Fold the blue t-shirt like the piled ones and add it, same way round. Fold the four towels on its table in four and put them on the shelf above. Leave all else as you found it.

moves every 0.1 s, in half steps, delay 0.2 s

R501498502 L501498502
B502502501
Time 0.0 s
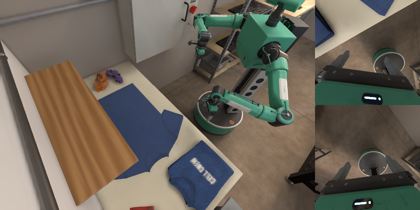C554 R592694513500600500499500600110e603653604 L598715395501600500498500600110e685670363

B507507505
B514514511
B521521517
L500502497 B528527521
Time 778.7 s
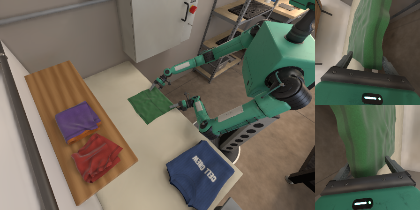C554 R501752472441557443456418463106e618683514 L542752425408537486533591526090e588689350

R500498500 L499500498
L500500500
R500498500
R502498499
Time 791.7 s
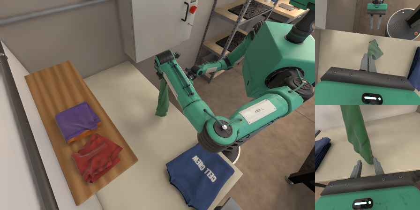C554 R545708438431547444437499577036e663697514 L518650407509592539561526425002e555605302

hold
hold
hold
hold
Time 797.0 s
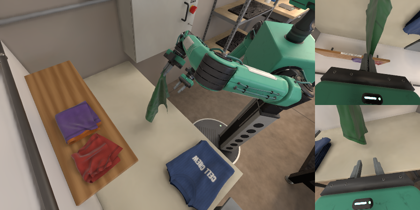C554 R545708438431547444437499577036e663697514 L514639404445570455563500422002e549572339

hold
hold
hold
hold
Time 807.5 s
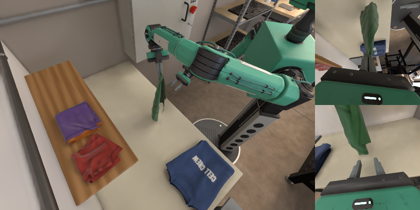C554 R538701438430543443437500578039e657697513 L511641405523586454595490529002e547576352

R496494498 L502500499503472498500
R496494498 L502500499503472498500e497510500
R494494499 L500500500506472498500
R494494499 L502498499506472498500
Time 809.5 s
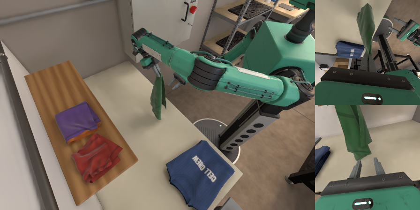C554 R533699438429541443437500578039e653696513 L510641405545587480564483575002e546580346

hold
hold
hold
hold
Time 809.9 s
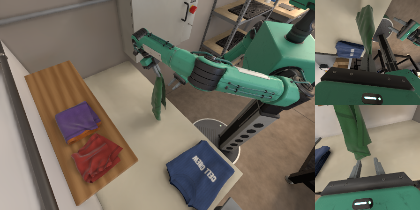C554 R533699438429541443437500578039e653696513 L511641405545587480564483575002e546579345

hold
hold
hold
hold
hold
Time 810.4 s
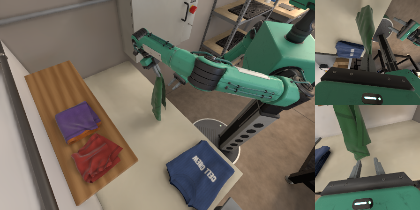C554 R533699438429541443437500578039e653696513 L511641405545587480564483575002e546579346

hold
hold
hold
hold
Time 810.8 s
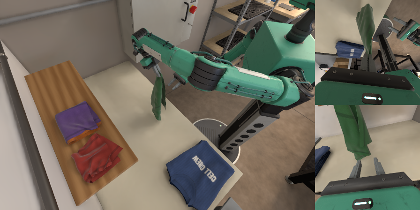C554 R533699438429541443437500578039e653696513 L511641405545587480564483575002e546579346

hold
hold
hold
hold
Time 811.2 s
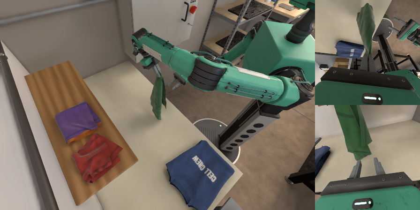C554 R533699438429541443437500578039e653696513 L511641405545587480564483575002e546579346

hold
hold
hold
hold
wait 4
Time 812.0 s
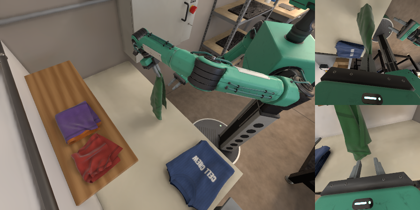C554 R533699438429541443437500578039e653696513 L511641405545587480564483575002e546579346

hold
hold
hold
hold
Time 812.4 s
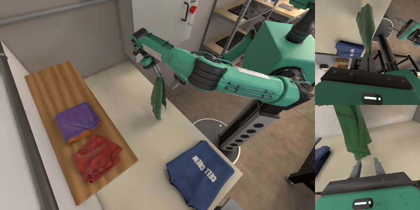C554 R533699438429541443437500578039e653696513 L511641405545587480564483575002e546579346

hold
hold
hold
hold
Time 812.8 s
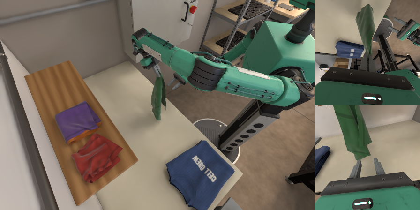C554 R533699438429541443437500578039e653696513 L511641405545587480564483575002e546579346

hold
hold
R507496513500490500500 L511498502496490498500
R509494526500480500500 L520498503492480496500
R507494534500476500500 L524498505492478496500
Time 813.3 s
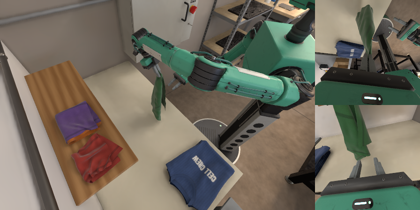C554 R534699438430541442437500577039e652695516 L511641405546587480564483575002e546580346

R508496531498476501500 L525498504492478496500
R506496525500476500500 L527498503491478494500
R504494519500478500500 L527498503489478495500
R502494516500478500500 L527498503490476497500e501494502
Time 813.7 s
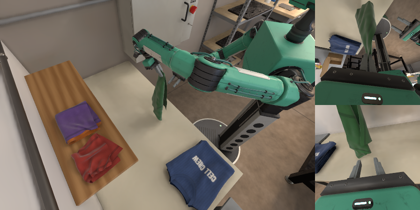C554 R535698445439541432426500567039e648686529 L515641406551584483552486584002e546580344

R499496513500478500500 L528498505492476496500
R499492508501478502500 L528496505491480491500
R498492504501478502500 L528498505492482489500
R494496499500480500500 L528498505491482487500
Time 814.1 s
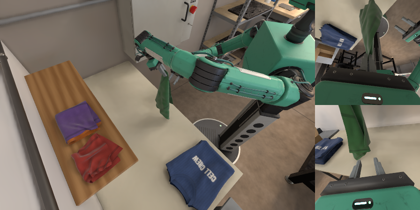C554 R534697449452541422415500553039e642679536 L521641407557581486535492593002e547579343

R492494496500482500500 L528498505491482484500
R490494493500482500500 L530498503492484481500
R487494492500482500500 L530498503492484481500
R485496489500482500500 L531498505491484484500
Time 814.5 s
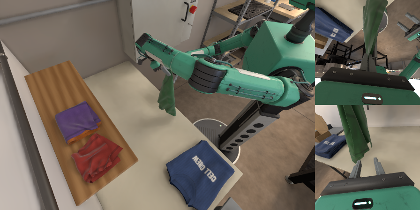C554 R533696449464540416408500540039e636678535 L526641409567574489522495598002e546581343

R485494486500482500500 L530498503492486486500
R492496489 L521498502496490491500
hold
hold
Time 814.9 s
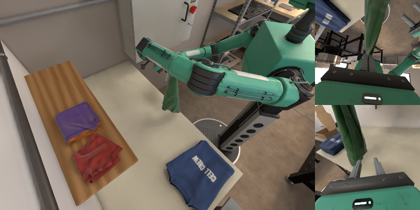C554 R529695447475540412404500527039e629678531 L532641410576565492511499599002e546583342

hold
R502498499
hold
hold
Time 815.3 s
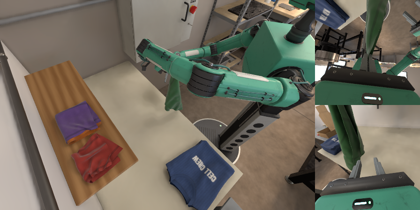C554 R529695446475540412404500527039e629678531 L532641410576564493510499600002e546583341

L502500499
hold
hold
hold
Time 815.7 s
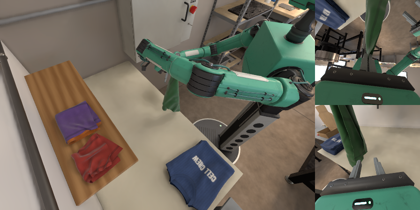C554 R529695446475540412404500527039e629678531 L532641410576564493510499600002e546583342

hold
hold
hold
hold
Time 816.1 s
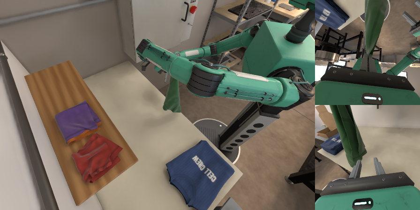C554 R529695446475540412404500527039e629678531 L532641410576564493510499600002e546583342

hold
hold
hold
hold
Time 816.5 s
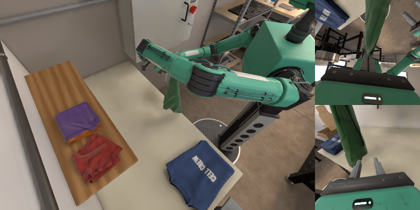C554 R529695446475540412404500527039e629678531 L532641410576564493510499600002e546583342

hold
hold
hold
hold
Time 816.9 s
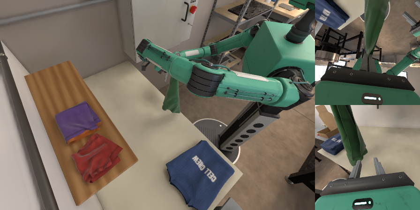C554 R529695446475540412404500527039e629678531 L532641410576564493510499600002e546583342

hold
hold
hold
hold
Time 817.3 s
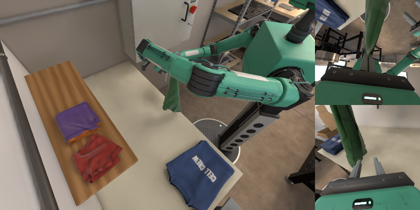C554 R529695446475540412404500527039e629678531 L532641410576564493510499600002e546583342

hold
hold
hold
hold
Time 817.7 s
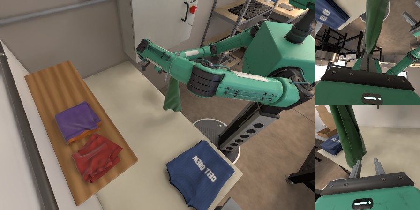C554 R529695446475540412404500527039e629678531 L532641410576564493510499600002e546583342

hold
hold
hold
hold
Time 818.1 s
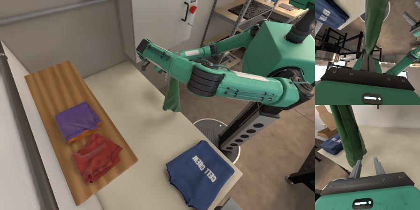C554 R529695446475540412404500527039e629678531 L532641410576564493510499600002e546583342

hold
hold
hold
hold
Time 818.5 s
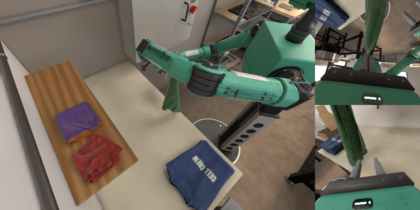C554 R529695446475540412404500527039e629678531 L532641410576564493510499600002e546583342

hold
hold
hold
hold
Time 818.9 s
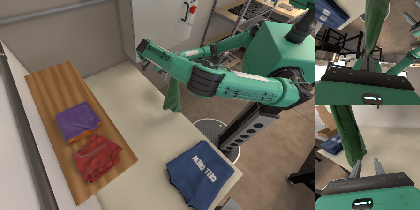C554 R529695446475540412404500527039e629678531 L532641410576564493510499600002e546583342

hold
hold
hold
hold
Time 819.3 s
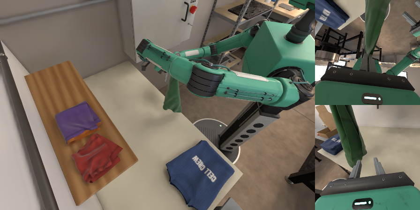C554 R529695446475540412404500527039e629678531 L532641410576564493510499600002e546583342

hold
hold
hold
hold
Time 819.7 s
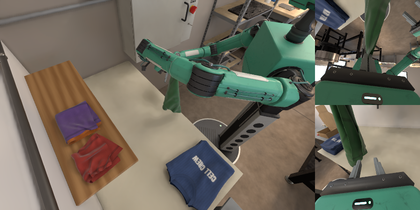C554 R529695446475540412404500527039e629678531 L532641410576564493510499600002e546583342

hold
hold
hold
hold
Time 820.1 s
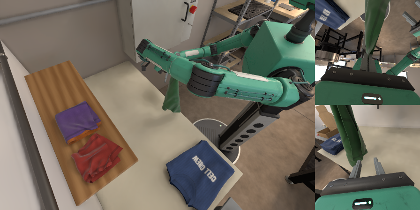C554 R529695446475540412404500527039e629678531 L532641410576564493510499600002e546583342

hold
hold
hold
hold
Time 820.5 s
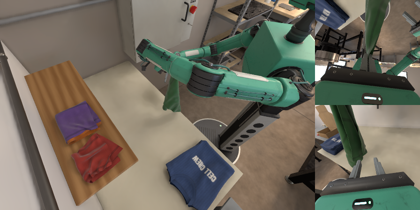C554 R529695446475540412404500527039e629678531 L532641410576564493510499600002e546583342

hold
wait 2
R504502485491502504497
R503508470480504507493
R506512464476504508500
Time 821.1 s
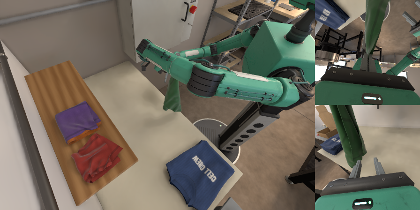C554 R529695446475540412404500527039e630679530 L532641410576564493510499600002e546583342

R506510464476504508497
R503510463476506508500
R503510463476506508496
R504510465477504509500
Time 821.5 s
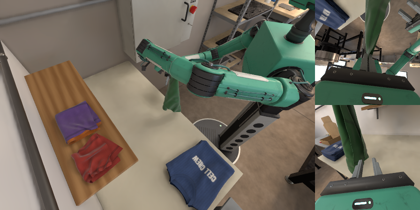C554 R530698439471522407405500530029e635688520 L532641410576564493510499600002e546583342

R505510466479504508500
R505504479486504505500
R504500492494502502500
hold
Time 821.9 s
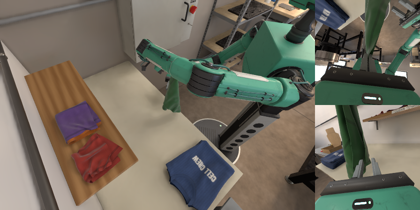C554 R530700432467505406406500533025e639694510 L532641410576564493510499600002e546583342

hold
L502498499
hold
R502498499
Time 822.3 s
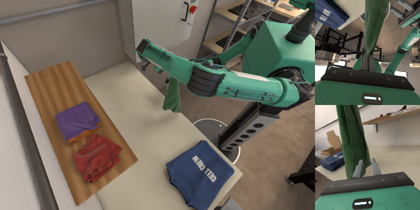C554 R531701431466504406406500534025e639694510 L532641410576564493510499600002e546583342

hold
hold
hold
hold
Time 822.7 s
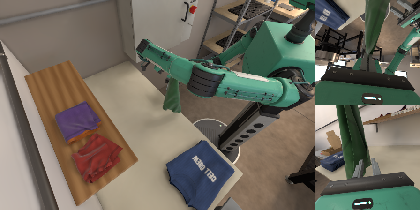C554 R531701431466504406406500534025e639694510 L532641410576564493510499600002e546583342

hold
hold
hold
R497498490
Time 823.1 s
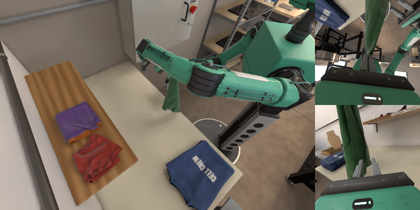C554 R531701431466504406406500534025e639694510 L532641410576564493510499600002e546583342

R494498477
R490498473
R490498473
R490500473
